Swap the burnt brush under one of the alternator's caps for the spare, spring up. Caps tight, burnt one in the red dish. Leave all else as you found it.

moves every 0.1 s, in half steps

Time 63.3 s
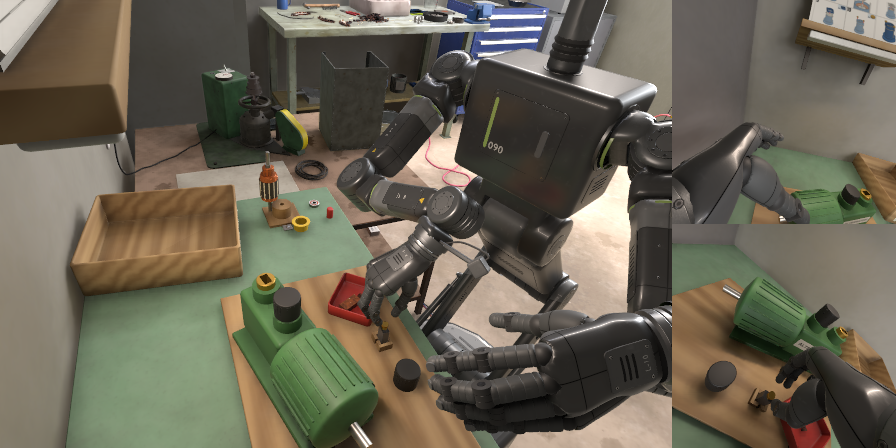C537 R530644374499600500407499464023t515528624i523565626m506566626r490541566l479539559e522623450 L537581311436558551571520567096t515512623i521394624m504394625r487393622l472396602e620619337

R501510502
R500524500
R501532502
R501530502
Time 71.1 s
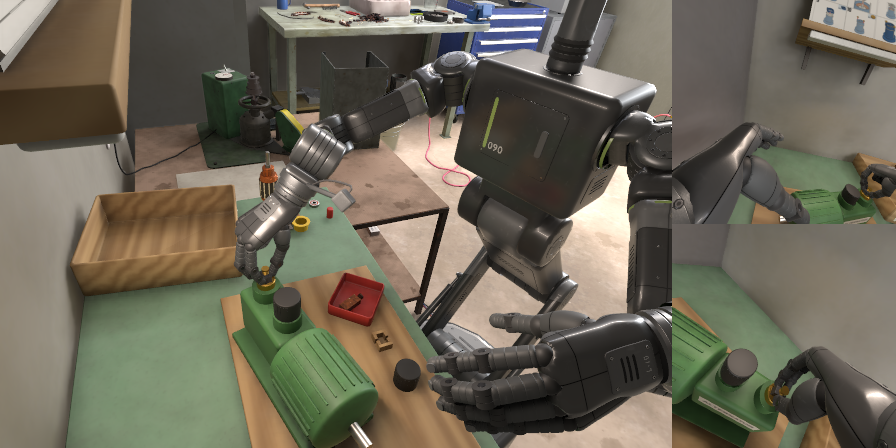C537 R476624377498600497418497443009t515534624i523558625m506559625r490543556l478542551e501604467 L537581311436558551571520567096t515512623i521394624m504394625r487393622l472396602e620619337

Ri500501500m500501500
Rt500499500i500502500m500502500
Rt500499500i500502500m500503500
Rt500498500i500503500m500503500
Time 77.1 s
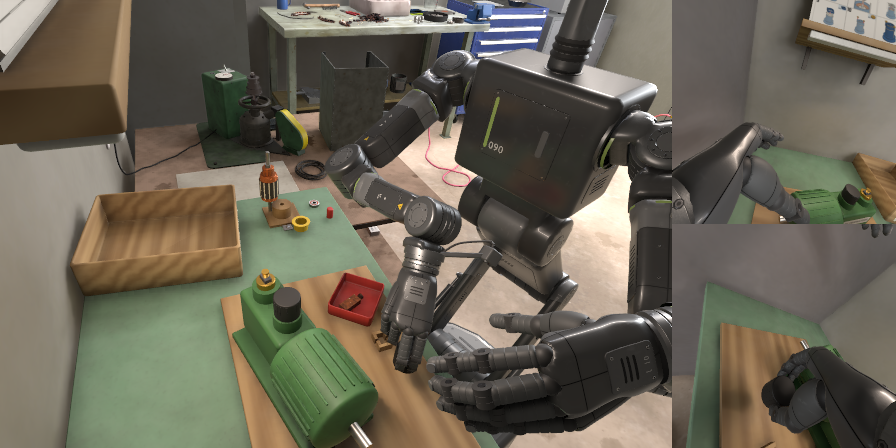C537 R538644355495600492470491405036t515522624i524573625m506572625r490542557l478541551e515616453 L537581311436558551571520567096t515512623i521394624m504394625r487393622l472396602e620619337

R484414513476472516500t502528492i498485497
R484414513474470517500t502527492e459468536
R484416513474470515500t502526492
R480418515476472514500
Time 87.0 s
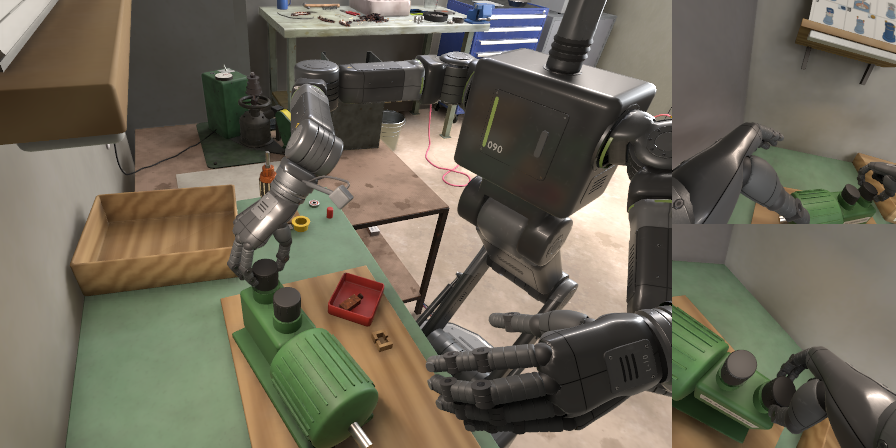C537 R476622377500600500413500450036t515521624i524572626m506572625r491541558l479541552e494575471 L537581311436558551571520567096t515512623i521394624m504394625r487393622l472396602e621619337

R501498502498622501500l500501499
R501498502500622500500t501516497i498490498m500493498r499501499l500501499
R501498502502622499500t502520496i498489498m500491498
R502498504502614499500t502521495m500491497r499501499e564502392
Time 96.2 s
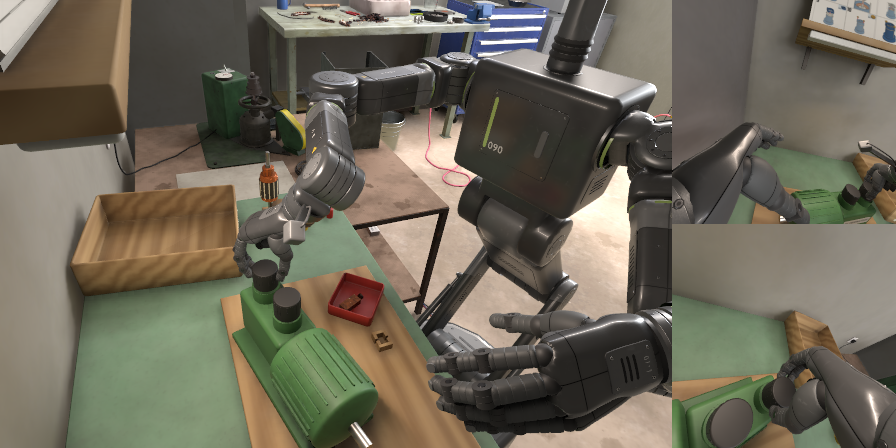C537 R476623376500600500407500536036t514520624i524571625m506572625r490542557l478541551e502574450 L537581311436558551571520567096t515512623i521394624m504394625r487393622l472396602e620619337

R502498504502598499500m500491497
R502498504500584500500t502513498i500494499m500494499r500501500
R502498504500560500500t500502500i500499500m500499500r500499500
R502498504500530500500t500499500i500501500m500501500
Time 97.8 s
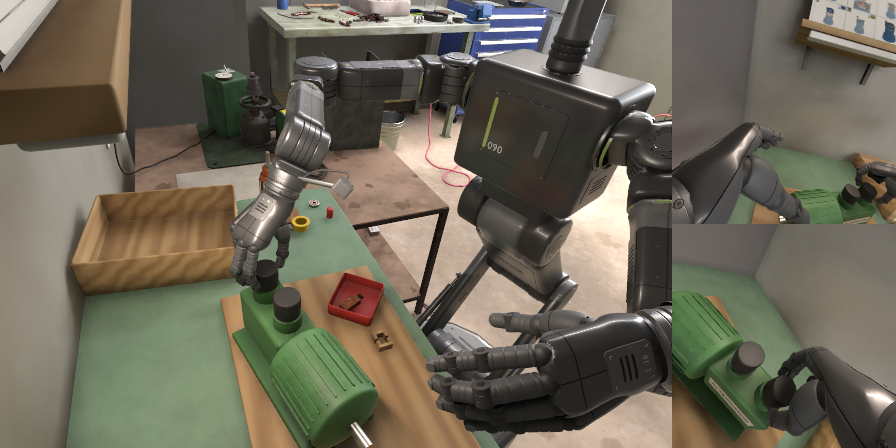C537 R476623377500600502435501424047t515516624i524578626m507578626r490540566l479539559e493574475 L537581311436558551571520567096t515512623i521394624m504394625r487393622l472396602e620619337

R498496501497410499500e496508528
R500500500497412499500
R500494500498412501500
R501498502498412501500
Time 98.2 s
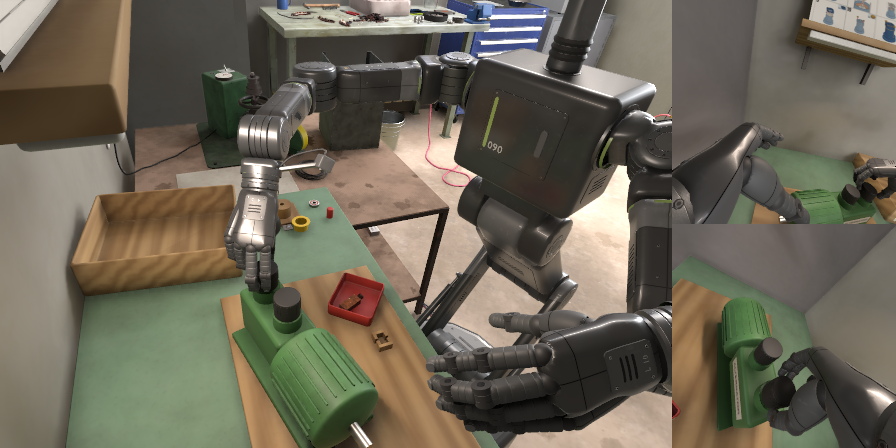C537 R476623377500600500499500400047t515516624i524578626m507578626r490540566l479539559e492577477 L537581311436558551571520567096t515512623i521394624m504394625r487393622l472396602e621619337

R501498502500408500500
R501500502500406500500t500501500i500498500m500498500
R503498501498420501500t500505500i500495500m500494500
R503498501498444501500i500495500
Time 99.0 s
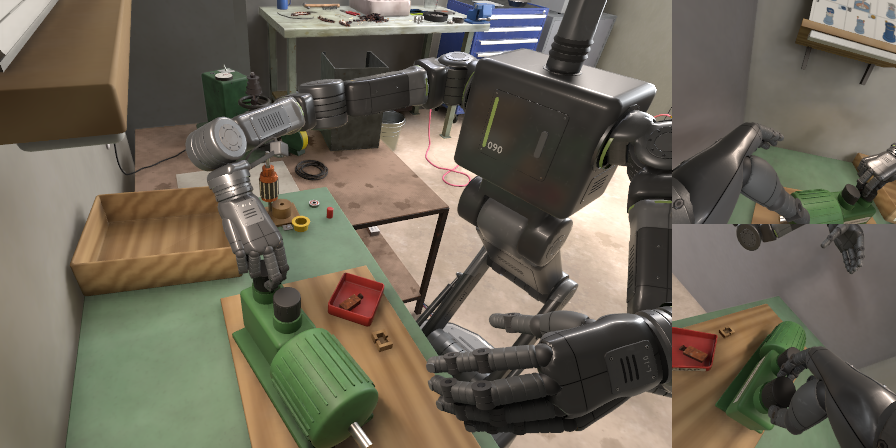C537 R476623377500600500561500420037t515520624i524572625m506572625r490540566l479539559e498580460 L537581311436558551571520567096t515512623i521394624m504394625r487393622l472396602e621619337

Rt503534489i498484496m499484494r500500497
Rt503532490i498483496r500500497l501500497
Rt502530491i498484496m500485495r500500497
Rt502527492i498486496m500486495r500500497l500500498
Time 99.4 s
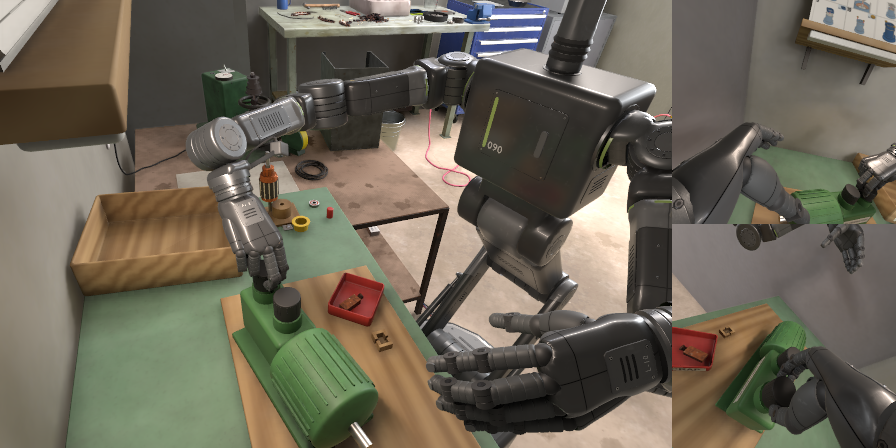C537 R476623377500600500560500420035t515521624i524571625m506571625r490540561l479539555e498580460 L537581311436558551571520567096t515512623i521394624m504394625r487393622l472396602e621619337

R501494502t502524493i499488497m500489496r500500497l500500498
Rt501520495i499490498m500490497l500501498
Rt501518496i499491498m501491498r500501497l500501498
Rt501517496m501492498l500501498
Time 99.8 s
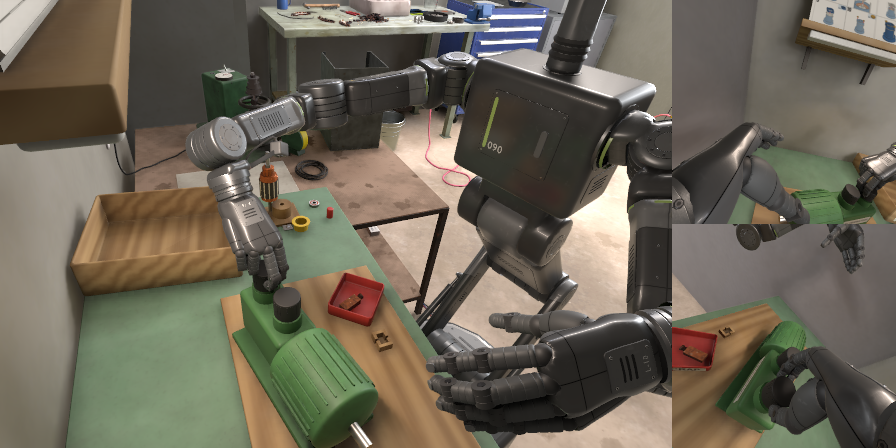C537 R476623377500600500560500420036t515521624i524572625m506572625r491541558l479540553e498580460 L537581311436558551571520567096t515512623i521394624m504394625r487393622l472396602e621619337

Rt500516497i499492499
R502496504500504500500t500515497m500493498r499501499l500501499
R502496504500514500500t500516497m500492498
R502496504500532500500r499501499l500501499e485498538
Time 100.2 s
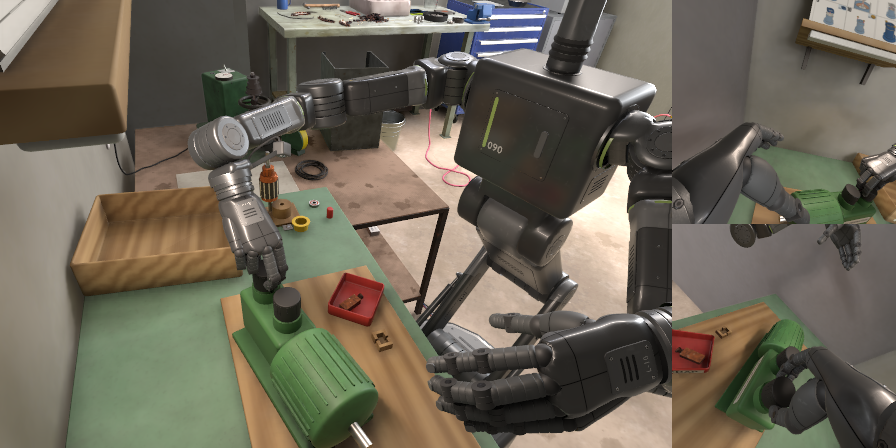C537 R476623377500600500557500418036t515520624i524571626m507572626r490541557l478541551e497580461 L537581311436558551571520567096t515512623i521394624m504394625r487393622l472396602e621619337

R502496504500560500500t501515497m500493498r500502499
R500496504498582501500i499493498
R500496504498590501500t501514498
R502496504500590500500
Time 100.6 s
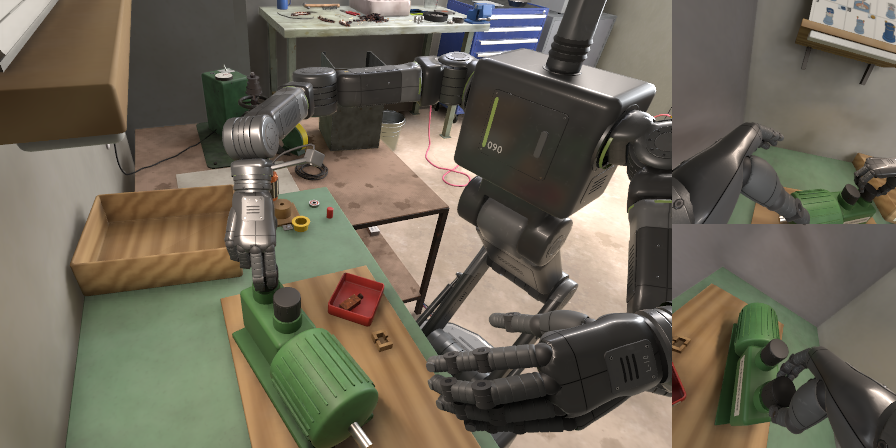C537 R476623377500600500511500401036t514521624i524572625m507572626r490543556l478542551e493579475 L537581311436558551571520567096t515512623i521394624m504394625r487393622l472396602e621619337

R502496504500588500500t502514497
R501496502500590500500
R501496502500592500500
R501496502500598500500t502515497i498492498m499491497
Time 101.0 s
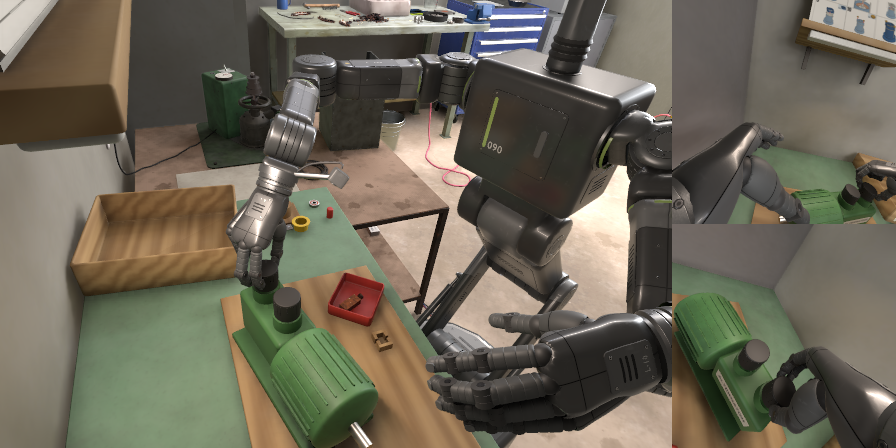C537 R476623377501600500445500416036t515521624i524572625m507572626r490543556l478542551e492574477 L537581311436558551571520567096t515512623i521394624m504394625r487393622l472396602e621619337

R501496502501608502500t502516496i498491498
R501496502501618502500t502517496
R501496502501624502500t502518496i499490498m500490497e532488403
R501496502503622501500t502519496i499489498
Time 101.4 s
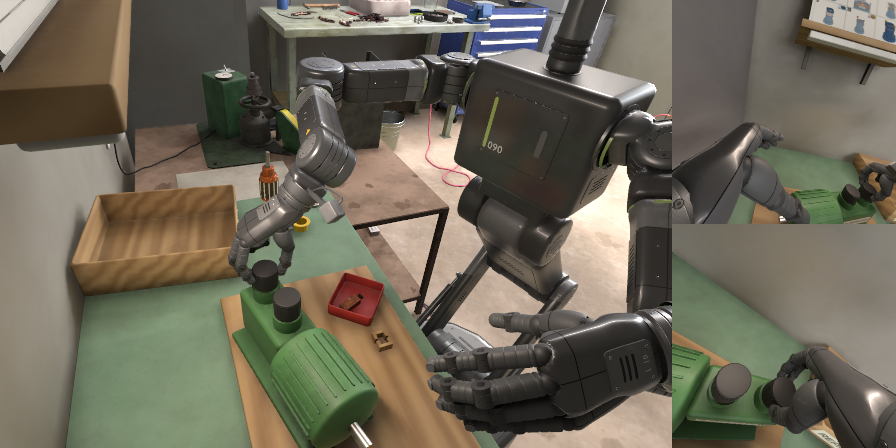C537 R476623377500600499402500481036t515521624i524572625m506572625r490543556l478542551e495572464 L537581311436558551571520567096t515512623i521394624m504394625r487393622l472396602e621619337

R501496502503624501500
R501496502502618499500i498490498
R502496504500606500500t502518496i498491498m500491497e564506398
R502496504502596499500t502516496i499492498m500492497
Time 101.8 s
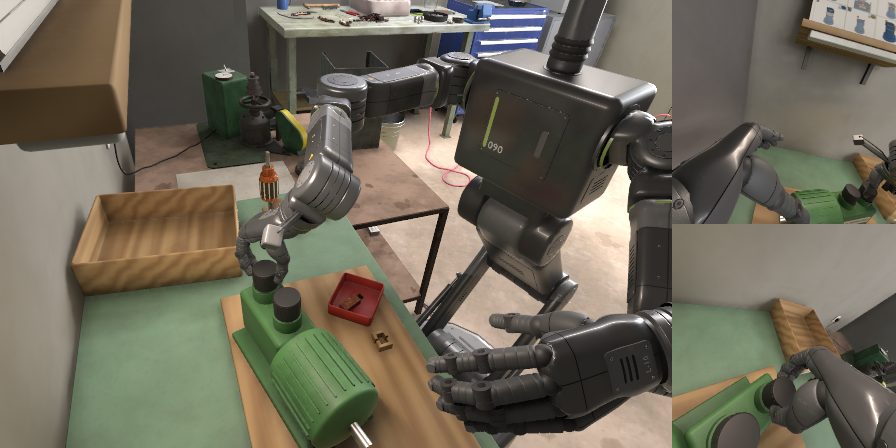C537 R476623377500600499417500555036t514520624i524571625m506572625r490543556l478542551e506573444 L537581311436558551571520567096t515512623i521394624m504394625r487393622l472396602e621619337

R502496504503576501500t501508499i500496499m500496499
R504496505502554499500t501500500i501500500m500500501
R504496505500524500500t501499500i500501500m500501500
R504496505500494500500t501499500i500501500m500501499
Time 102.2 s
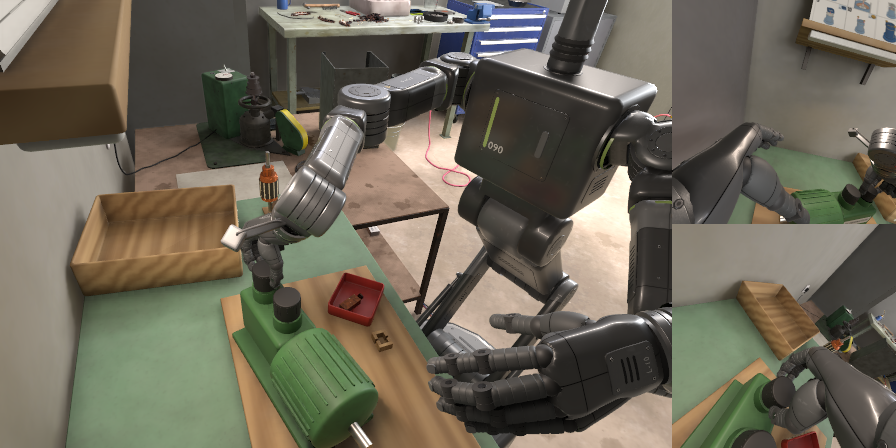C537 R476623376500600500437500578040t514519624i525573626m506574626r490543556l478542551e516574432 L537581311436558551571520567096t515512623i521394624m504394625r487393622l472396602e620619337

R502496504500462500500t500498500i499502500m500501499
R500498504500432500500t500497500i499503500m500503500
R500498504500412500500t500496500i500504500m500505500r500499502l500499501e434488583
R502498504500396500500i500503500r500498506l501498505
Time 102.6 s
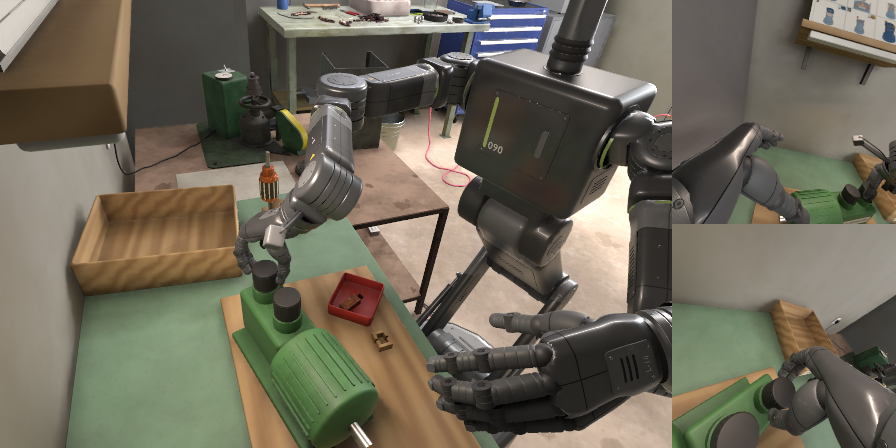C537 R476623377499600500408499539047t514516624i524577626m506578626r490542557l478541551e506573444 L537581311436558551571520567096t515512623i521394624m504394625r487393622l472396602e620619337

R502498504502386499500t501499500m500502500r500499504l500498504
R502498504499380498500r500497504l500500504e447494604
R502498504499380498500m500499500r500498504l500499504
R503496503499380498500l501499504
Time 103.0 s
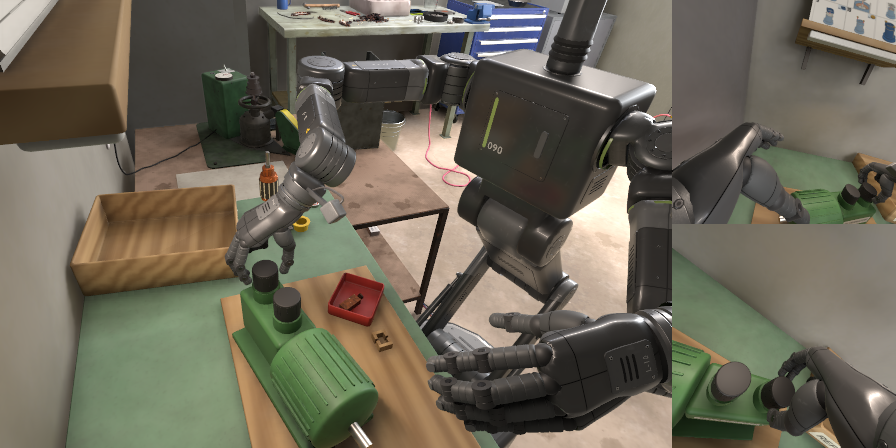C537 R476623377500600501405500468048t515515624i524578626m506579625r490539563l478540557e495571465 L537581311436558551571520567096t515512623i521394624m504394625r487393622l472396602e620619337

R503498501500382500500e478506578
R501498502497392499500r500501502e486500560
R498496501497404499500l500500501
R498498501497410499500
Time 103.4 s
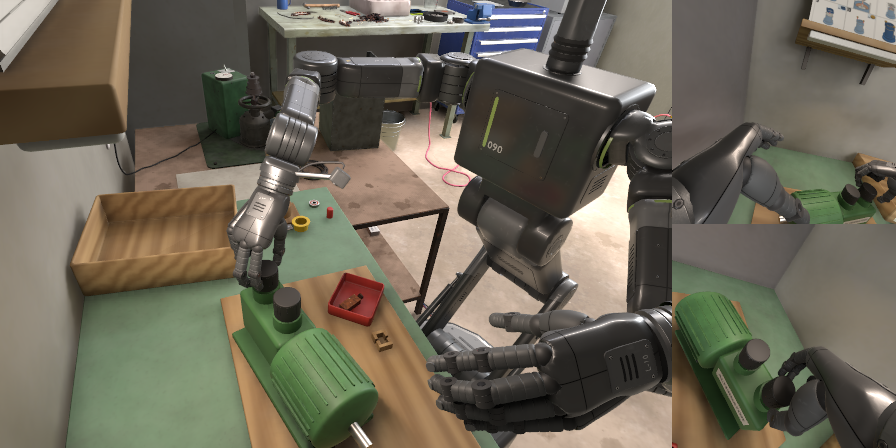C537 R476623377500600501453501412048t515515624i524578626m506578625r490540565l479539559e492572477 L537581311436558551571520567096t515512623i521394624m504394625r487393622l472396602e621619337

R500498500497412499500
R501498502499412498500
R501498502500412500500
R501498502500408500500
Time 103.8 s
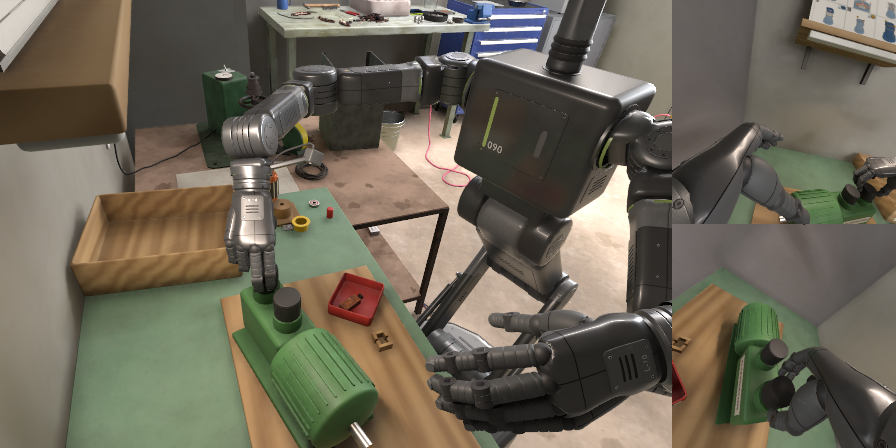C537 R476623377500600501519501402048t515515624i524578626m506578625r490540566l478539560e493578474 L537581311436558551571520567096t515512623i521394624m504394625r487393622l472396602e620619337

R501498502498408501500t500503500i500497500m500497500
R503498501498426501500t500505500i500495500m500495500
R503498503498454501500t500505500i500495500m500495500
R502498504501490502500t500505500i500495500m500495500
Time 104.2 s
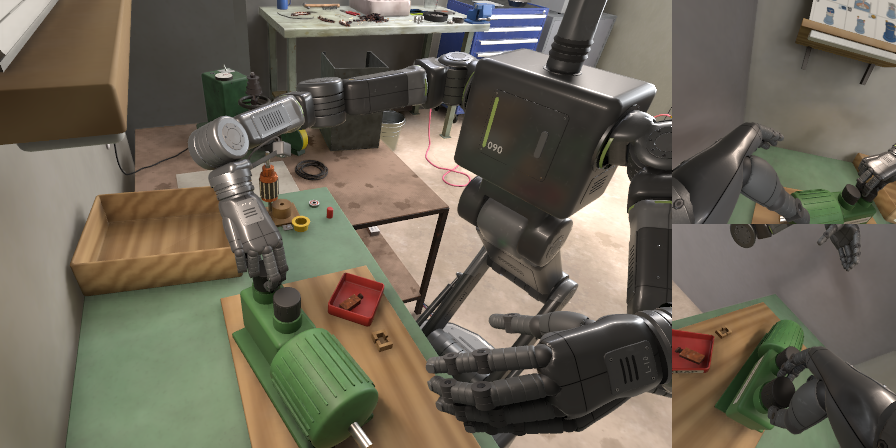C537 R476623377500600500559500419040t515518625i524573626m506573626r490540566l478539560e497580462 L537581311436558551571520567096t515512623i521394624m504394625r487393622l472396602e620619337

R502496504500518500500t500507499i500496499m500497499
R500498504501554502500t501523495i499490498m500490497r500500498l500500498
R500498504500580500500t504536488i498484496m500484494r500500497l501500497
R500498504498592501500t503533489i498484496r500500497e479484569
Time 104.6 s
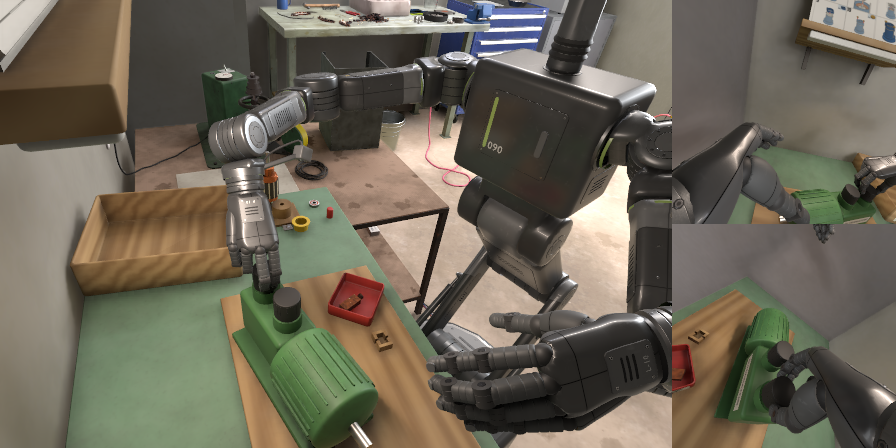C537 R476623377500600500522501403036t515522624i524572625m507573625r490540563l479539557e494581471 L537581311436558551571520567096t515512623i521394624m504394625r487393622l472396602e621619337

R501496502498592501500t503531490i498483496m499483494r500500497l501501497
R501496502500588500500t502526492i498485496m499485495r500500497
R501498502499588498500t502523494i498487497m499487496r500500497l500500498
R501498502499592498500t502519496i498489498m500489497r500500497l500500498
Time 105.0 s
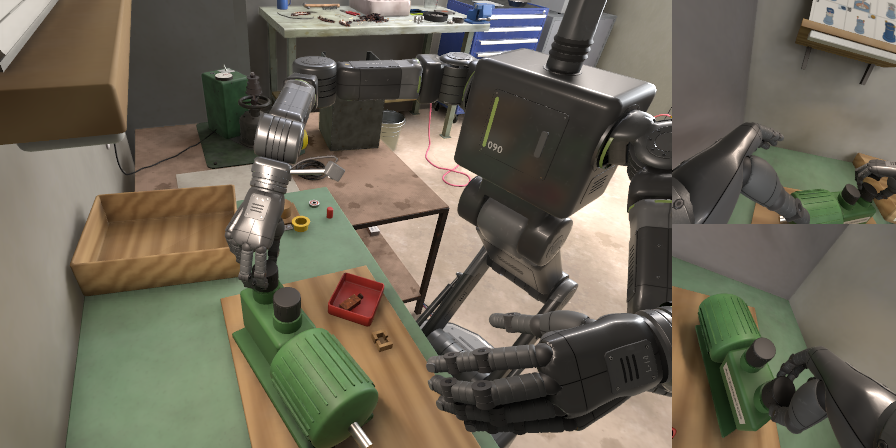C537 R476623377500600500469500405036t515521624i524572625m506572625r490540560l479540555e492575478 L537581311436558551571520567096t515512623i521394624m504394625r487393622l472396602e621619337

R501498502500596500500t502516496i498491498m500491497l500500498
R501498502500606500500t502514497i499491498m500492498r500501498l500501498
R501498502500614500500t502513497i499492498r500501498l500501498
R501498502500620500500t501515497i499491498m500491497
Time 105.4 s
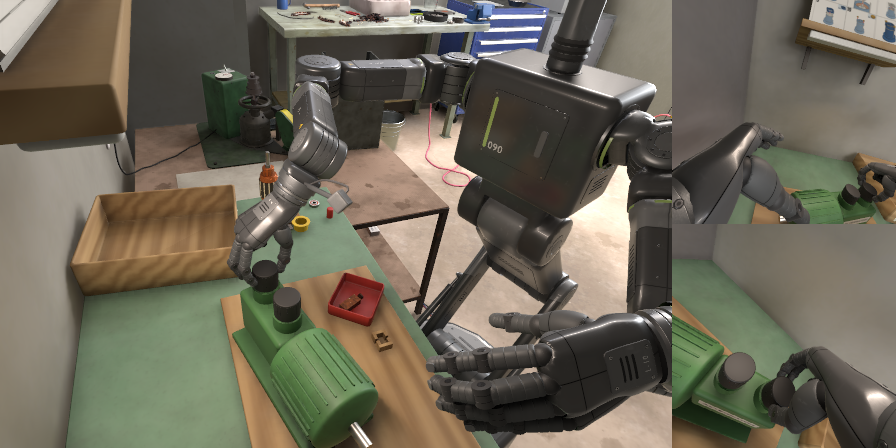C537 R476623377500600500410500457037t516520624i524572625m506572625r491541557l478541552e494572470 L537581311436558551571520567096t515512623i521394624m504394625r487393622l472396602e620619337

R501498502500622500500t501518496i498490498m500490497r499501499l500501499e539496395
R501498502500622500500t501521495i498489498m500490497l500501499
R502498504500620500500m500489497r499501499
R502498504500610500500t502521495r500502499
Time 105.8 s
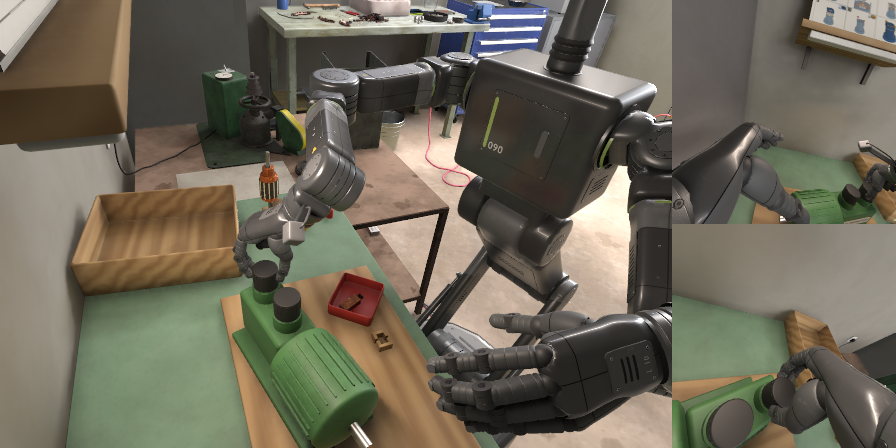C537 R476623377500600499407500537036t515520624i524571625m506572625r490542556l478542551e502573450 L537581311436558551571520567096t515512623i521394624m504394625r487393622l472396602e620619337

R502498504502598499500t503521495
R502498504502580499500t501512498i499494499m500494498r500501500
R503498503500558500500t500501500i500499500m500499500r500499500
Rt500499500i500501500m500501500
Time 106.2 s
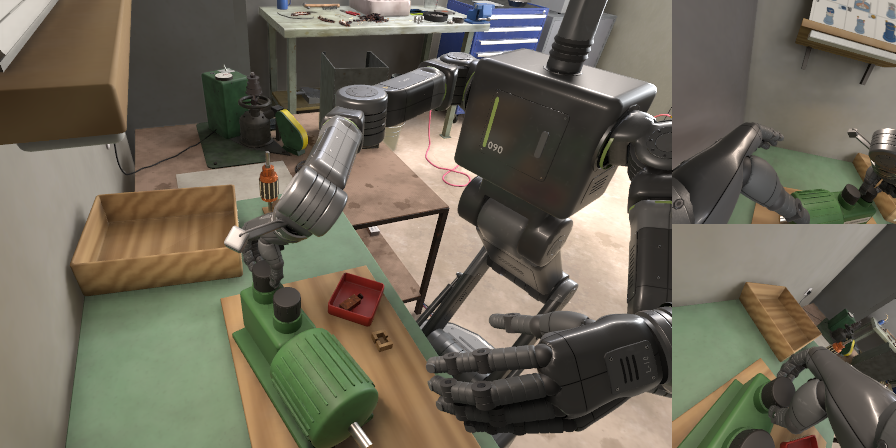C537 R476623377500600500437500578038t515519624i524572626m507573626r490542556l478542551e515574433 L537581311436558551571520567096t515512623i521394624m504394625r487393622l472396602e620619337

R502498504500498500500t500499500i500501500m500501500r500499500
R502498504500466500500t500498500i500501500m500501500e467492531
R500498504500436500500t500497500i500502500m500502500
R500498504499416498500t500496500i500505500m500504500r500499503l500499501
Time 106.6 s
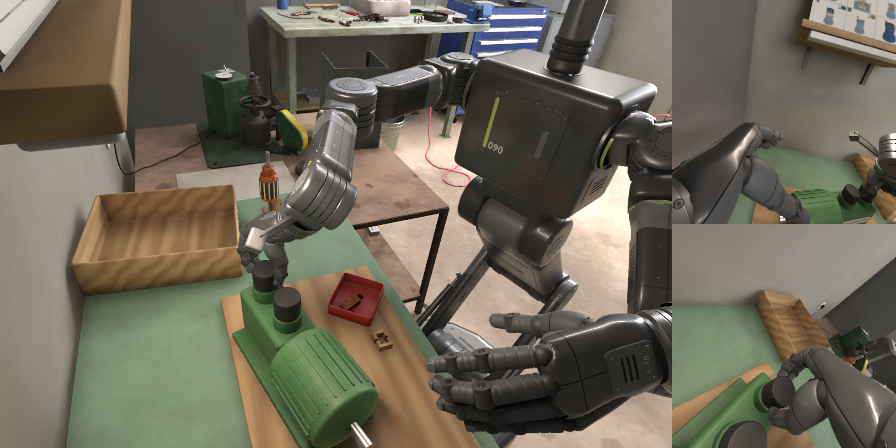C537 R476623377500600501418499557044t515517624i524575626m506576626r490542556l478542551e510573439 L537581311436558551571520567096t515512623i521394624m504394625r487393622l472396602e620619337

R500498504499400498500t500498500r500499504l501498505
R502498504499388498500r500499507l500499504e439490598
R502498504498382501500i500500499l500499503
R502496504498378501500r500500504l500500502
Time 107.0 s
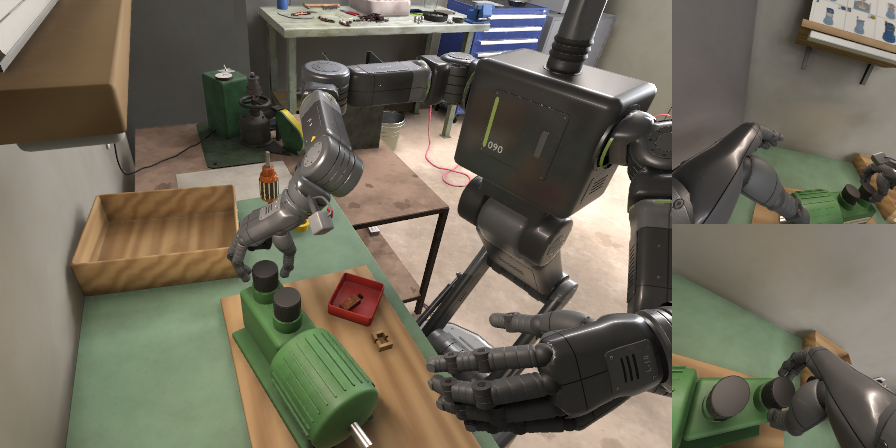C537 R476623377500600500401500483048t515515624i524578625m506578626r490540563l478540555e498572458 L537581311436558551571520567096t515512623i521394624m504394625r487393622l472396602e620619337

R502498504499380498500r500500502e465504599
R501498502499380498500r500500502l501500502
R500498500497390499500e484502567
R498498501497400499500r500500501l500500502
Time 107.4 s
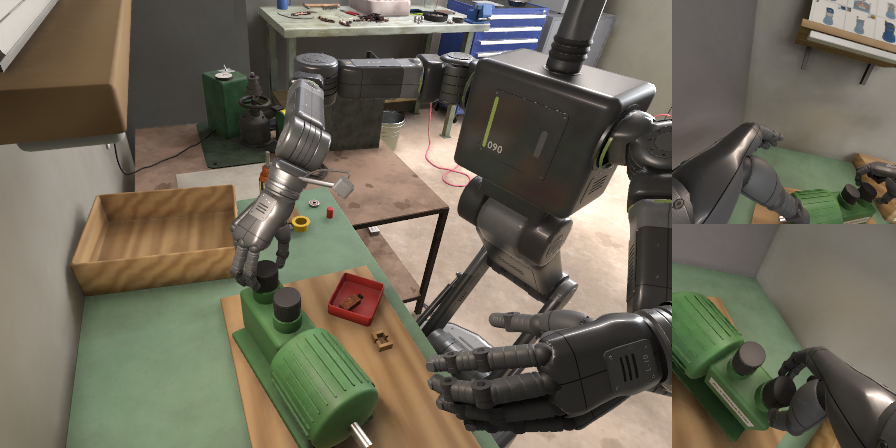C537 R477623377500600501443501418048t515515624i524578625m506578626r490540566l479540558e493573475 L537581311436558551571520567096t515512623i521394624m504394625r487393622l472396602e620619337

R498496501497408499500
R499498503499412498500
R501496502498414501500
R501498502498412501500l501499501
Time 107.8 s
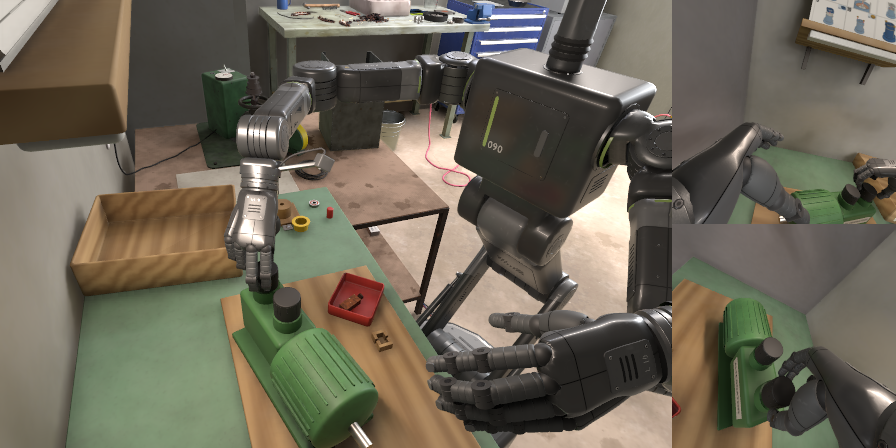C537 R476623377500600500500500400048t515515624i524578625m506578626r490540566l478540559e492577477 L537581311436558551571520567096t515512623i521394624m504394625r487393622l472396602e621619337

R501498502500408500500
R500498500500406500500t500502500i500499501m500497500
R503498501498424501500t500505500i500495501m500494500
R503498503498448501500t500505500
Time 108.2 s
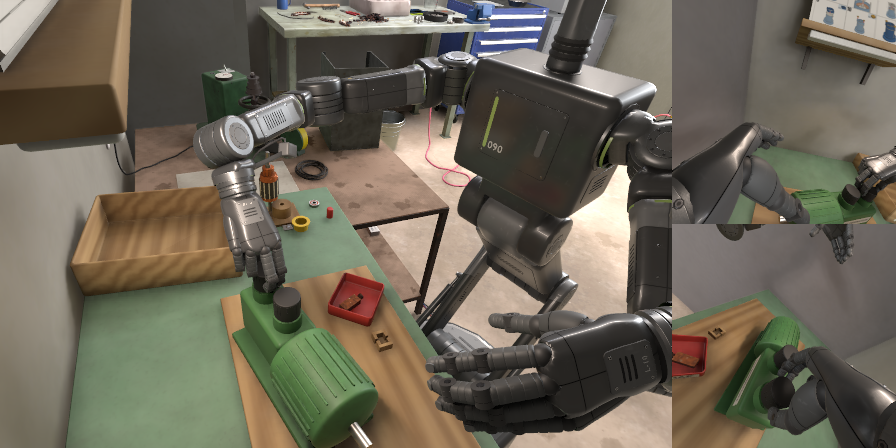C537 R476623377500600500554500416042t515518624i524575626m506574626r490540566l479539560e496580464 L537581311436558551571520567096t515512623i521394624m504394625r487393622l472396602e621619337

R502498504500472500500t500505500i500494500m500494500
Rt500504499i500497499m500497499
Rt501518496i499492498m500491497r500500498l500501498
Rt502530491i498487496m499486494r500500497l500500497
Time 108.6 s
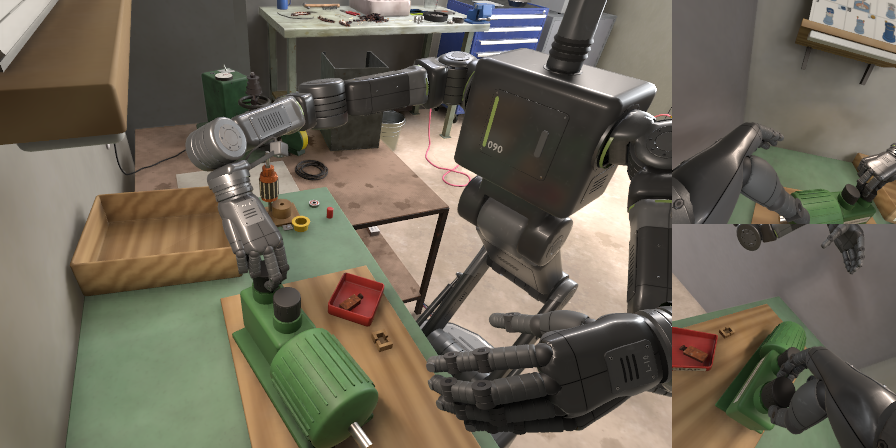C537 R476623377500600500561500421036t515521624i524572625m506572625r490540565l479539558e498580460 L537581311436558551571520567096t515512623i521394624m504394625r487393622l472396602e621619337

Rt502530491i498486497r500500497l501500497
R502496504500506500500i498486497m499485495r500500497l501500498
R501496502500516500500t502527492m500486495r500500497l501501498
R501496502499534503500t502525493i499488497m500487496r500500497l500500498
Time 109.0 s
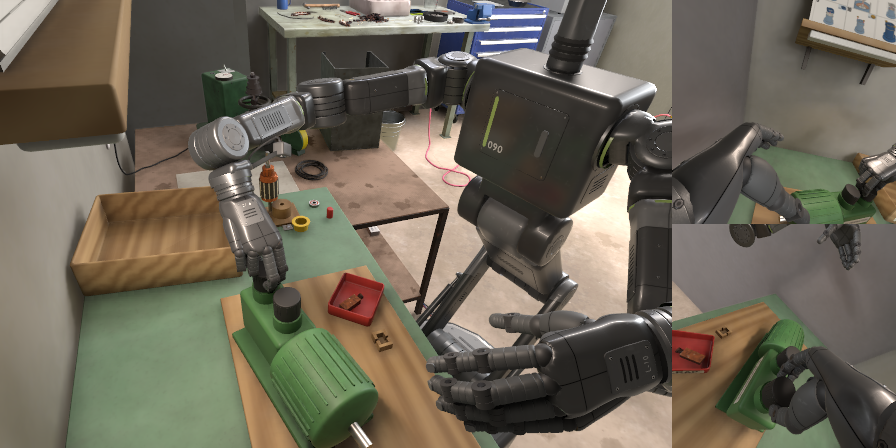C537 R476623377501600500557500418035t515521624i524571625m505571625r490540561l479540556e497580461 L537581311436558551571520567096t515512623i521394624m504394625r487393622l472396602e621619337

R501496502499560503500t501522495i499489498m500489497r500500497l500500498
R500496504500580500500t501519495i499491498m500490497l500500498e477494570
R500496504499588498500t501517496i498492498m500491497r500501497l500501498
R501498502500590500500t501515497i499493499m500492498l500501498
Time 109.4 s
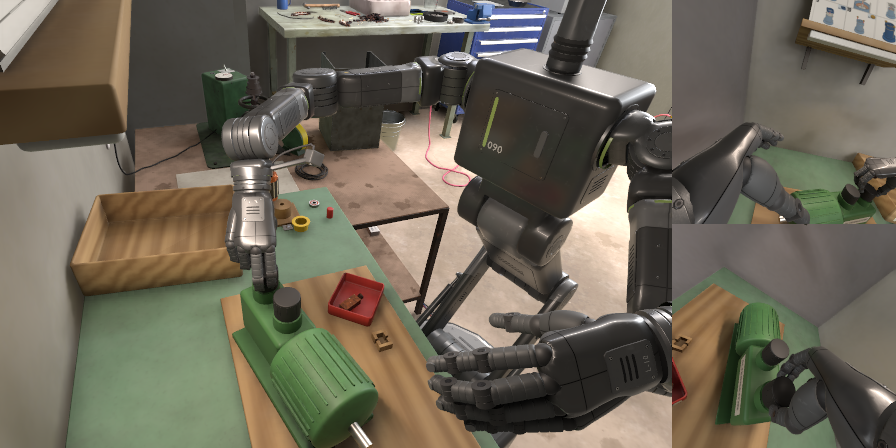C537 R476623377500600501512501401036t515521624i524572625m506572625r491540558l479540553e493579474 L537581311436558551571520567096t515512623i521394624m504394625r487393622l472396602e621619337

R501498502498590501500e492464529
R501498502500590500500i499492498m500491497r499501499l500501499
R502498504499588498500
R501498502500590500500
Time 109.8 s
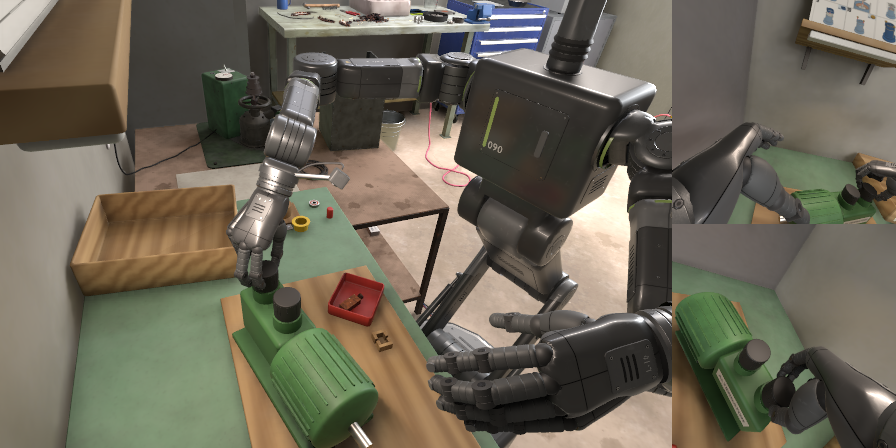C537 R476623377500600500453500412036t515521624i524572625m506572625r490541557l478541551e492573477 L537581311436558551571520567096t515512623i521394624m504394625r487393622l472396602e621619337

R502498504500592500500t501517496r500502499
R502498504500592500500t501519496i499491498m500490497
R502498504500592500500e520490432
R501496502500592500500t501520495i498490498
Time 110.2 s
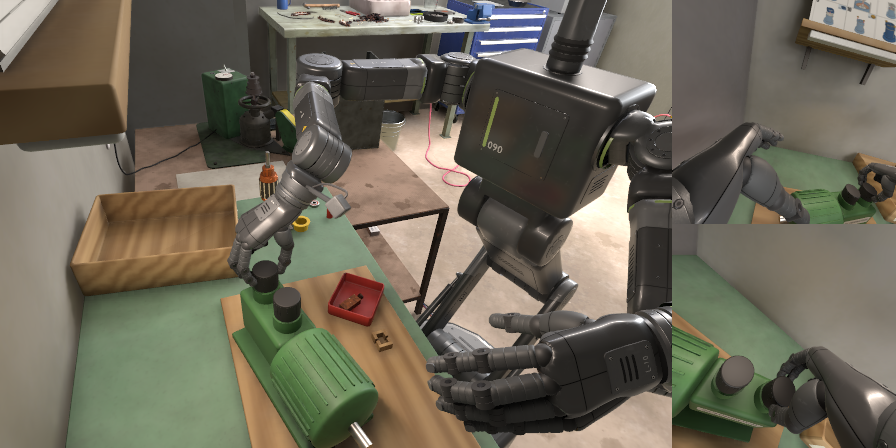C537 R476623377500600500407500464036t515521624i524572625m506572625r490543556l478542551e494571468 L537581311436558551571520567096t515512623i521394624m504394625r487393622l472396602e621619337

R501496502500592500500
R502498504500590500500
R502498504500592500500e543500415
R502498504500592500500
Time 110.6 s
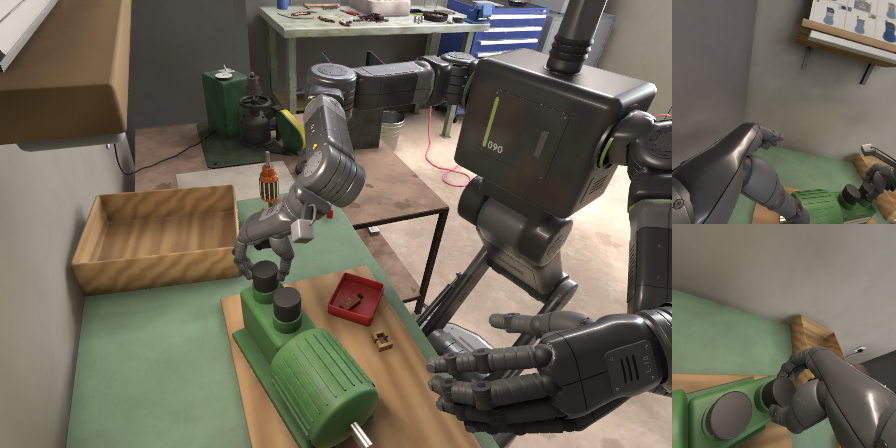C537 R476623376500600500403500526036t515521624i524572625m506572625r490543556l478541551e501571452 L537581311436558551571520567096t515512623i521394624m504394625r487393622l472396602e621619337

R502496504500590500500
R502498504500584500500
R502498504500562500500
R502498504500538500500
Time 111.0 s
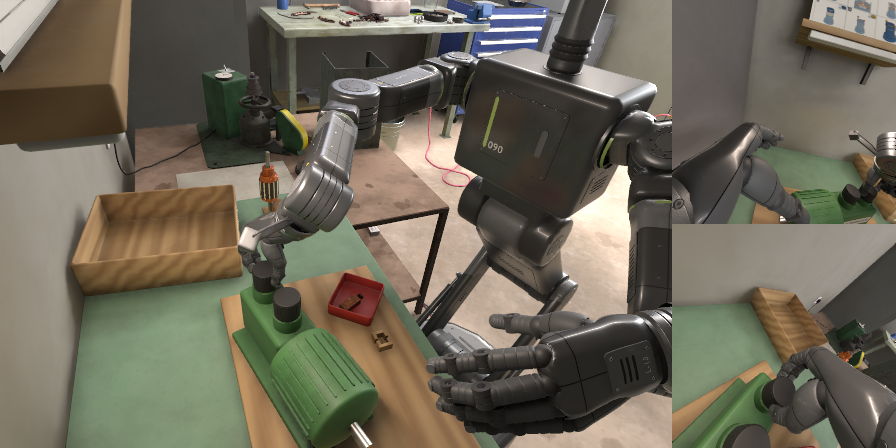C537 R476623376500600500426500568036t515521624i524572625m506572625r490543556l478541551e512573437 L537581311436558551571520567096t515512623i521394624m504394625r487393622l472396602e621619338

R502498504500516500500
Rt500519496
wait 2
R502498504500500500500t500513498i499493499m500493498
R502498504500498500500t500503500i500498500m500498500
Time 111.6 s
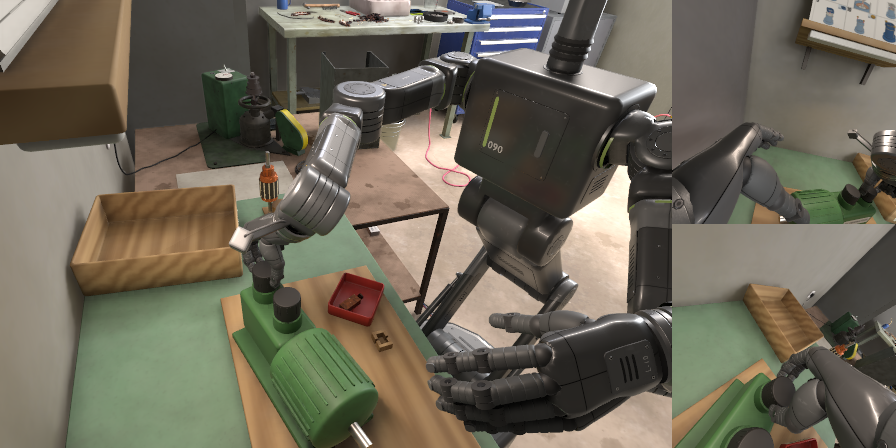C537 R476623377500600500432500574036t515521624i524572625m506572625r490543556l478541551e514573434 L537581311436558551571520567096t515512623i521394624m504394625r487393622l472396602e621619337

R502498504500488500500t500499500i500501500m500501500
R502498504499472498500t500499500i500501500m500501500
R499498503499442498500t499498500i500502500m500502500e454490556
R499498503500416500500t499497500i500502500m500502500
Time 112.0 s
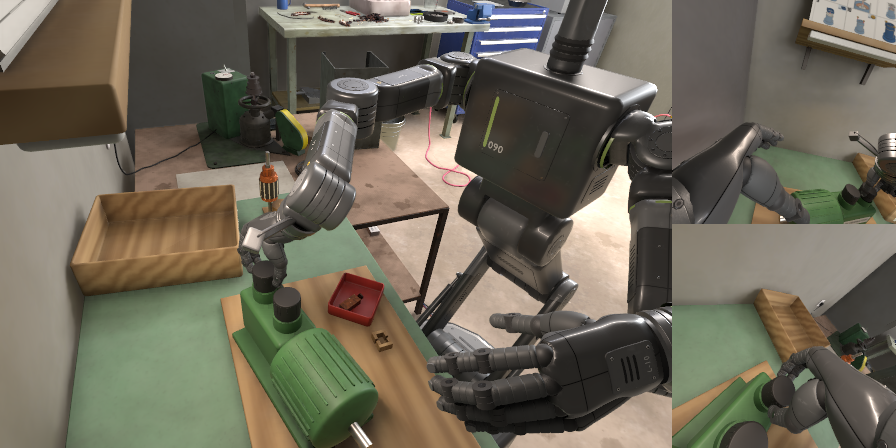C537 R476623376500600500419500559040t515519625i524574626m506574626r490543556l478541551e509573440 L537581311436558551571520567096t515512623i521394624m504394625r487393622l472396602e621619337

R500498504500398500500t500496500i500504500m500505500r500499502l500499502
R500498504500388500500r500497503l500499504e441488600
R500496504499384498500m500502500r500499505l500499503
R502496504499384498500r500499503l501499505
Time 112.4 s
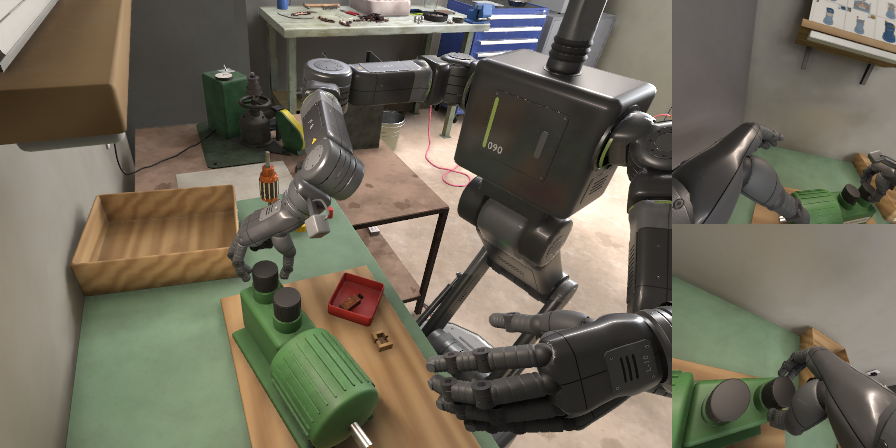C537 R476623377500600501401500489048t515516625i524578626m506579626r490541559l478540554e498570459 L537581311436558551571520567096t515512623i521394624m504394625r487393622l472396602e620619337

R501498502497384499500e467508593
R501498502497386499500r500500502l501499504
R499496503497392499500r500500502l500500502e484504563
R499496503497404499500r500500502
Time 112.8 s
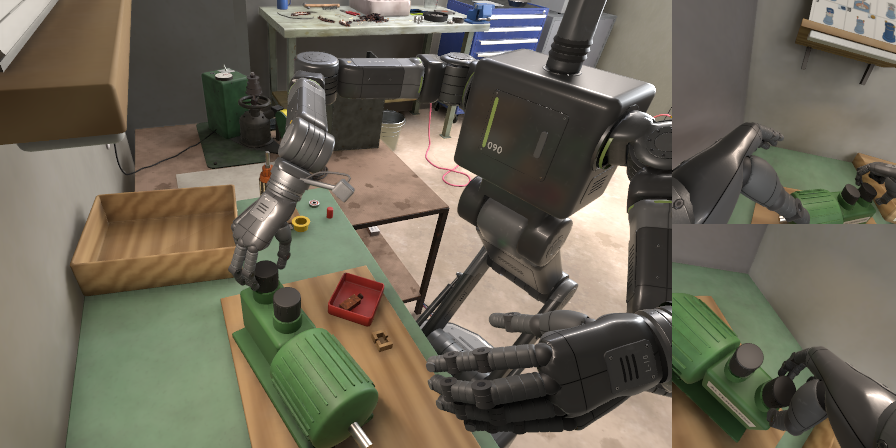C537 R477623377500600501438501422048t515515625i524578626m506579626r490541562l479539559e492572475 L537581311436558551571520567096t515512623i521394624m504394625r487393622l472396602e620619337

R496496502498410501500r500500502l500500501
R498498501498416501500m501500499r500500502
R498498501498414501500r500500502
R501498502499412498500
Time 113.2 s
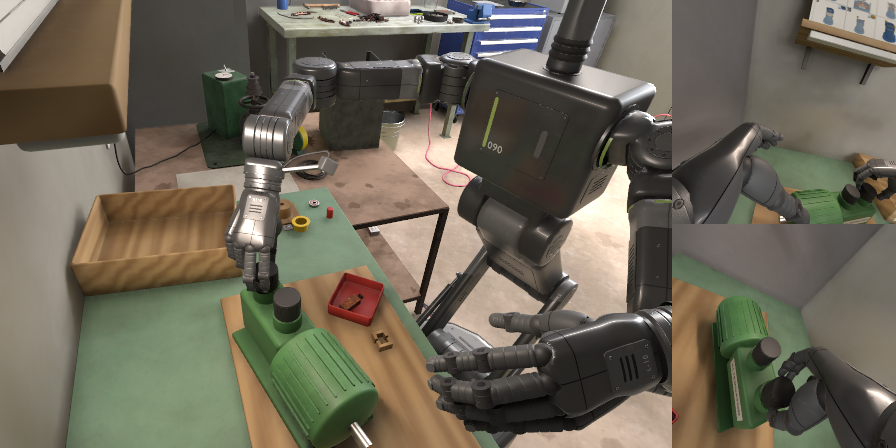C537 R476623377500600500493500400048t515515625i524578626m507578625r490541565l478539560e492576477 L537581311436558551571520567096t515512623i521394624m504394625r487393622l472396602e620619337

R501498502500406500500
R501498502498406501500t500503500i500497500m500498500e523528419
R503498501498426501500t500505500i500495500m500495500
R503500503500450500500t500505500i500495500
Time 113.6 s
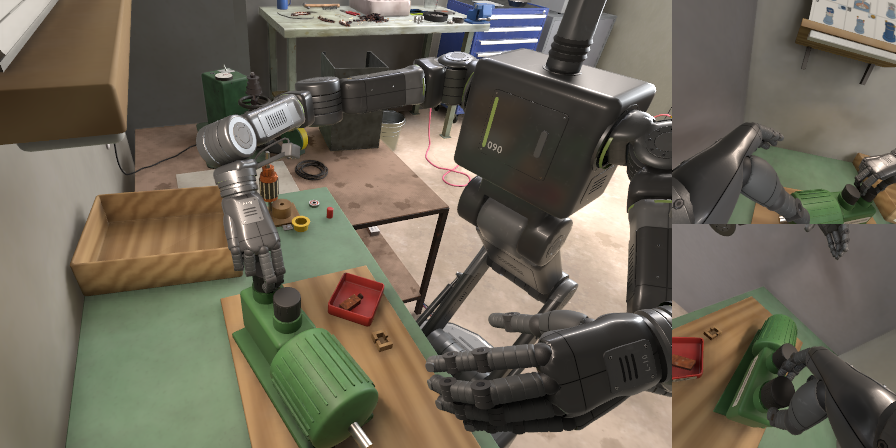C537 R476623377500600500550500414043t515518625i524576626m507576625r490541565l478539560e496581464 L537581311436558551571520567096t515512623i521394624m504394625r487393622l472396602e620619337

R502498504500474500500t500505500i500494500m500495500
Rt499500500i500499500m500498501
Rt500513497i499494498m499495498r500500499l501500499
Rt502527492i498488497m499489496r500500497l501500497
